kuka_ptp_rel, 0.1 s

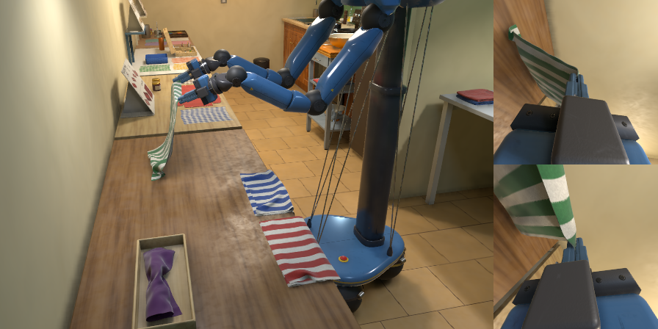R joints -7 31 87 -8 -52 -82, 796 -156 1120, 92 0 -40, 40 0 92, 5. L joints -1 31 88 21 -54 70, 788 140 1121, 87 -30 -39, 37 -14 92, 2. Torso joints 720. Base. Camera 846 1639 1540, -18 -89 -42, -98 20 -2

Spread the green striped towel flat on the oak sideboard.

R: PTP_REL {A1 -0.24, A2 -2.50, A3 2.24, A4 -0.27, A5 -0.67, A6 0.18}
R: GRIP(0.1)
L: PTP_REL {A1 -0.06, A2 -2.69, A3 2.42, A4 -0.23, A5 -0.18, A6 -0.33}
L: GRIP(0.3)
